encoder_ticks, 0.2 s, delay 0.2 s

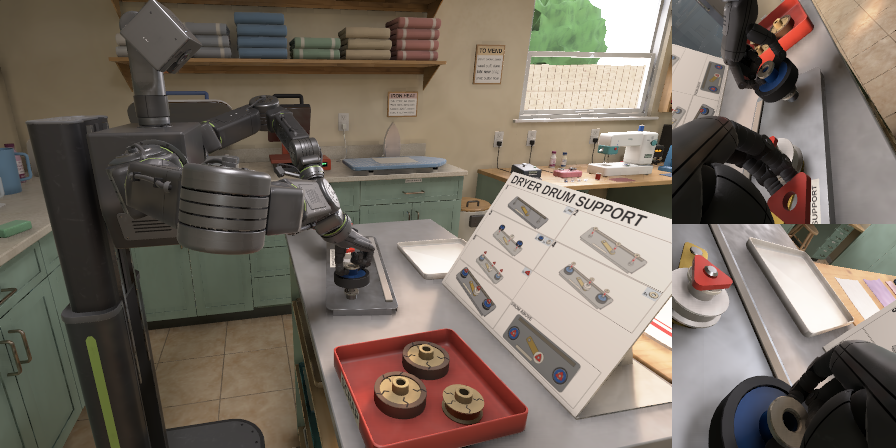R joints 103 66 -115 134 -126 52 -124, 441 -180 72, 0 0 -100, 91 42 0, 11, tips 14 23 90, 15 55 91, 5 38 53, -9 35 47, -18 35 43. L joints 113 44 -118 127 91 -35 9, 404 45 111, 0 0 -100, -31 95 0, 29, tips 12 -18 104, 20 -59 105, 5 -60 105, -9 -36 47, -18 -35 43. Torso joints 716. Base. Camera 257 -914 434, 19 93 -31, 98 -20 -1
3220,2801,743,3567,614,2641,638,11,14,23,90,15,55,91,5,38,53,-9,35,47,-18,35,43,3338,2553,709,3491,3085,1650,2155,29,12,-18,104,20,-59,105,5,-60,105,-9,-36,47,-18,-35,43,716,0,0,2048

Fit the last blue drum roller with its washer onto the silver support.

3180,2793,734,3557,560,2623,661,0,15,29,88,15,49,89,5,38,53,-9,35,47,-18,35,43,3337,2553,709,3491,3085,1650,2154,14,13,-31,102,20,-53,104,5,-55,104,-9,-36,46,-18,-35,43,716,0,0,2048
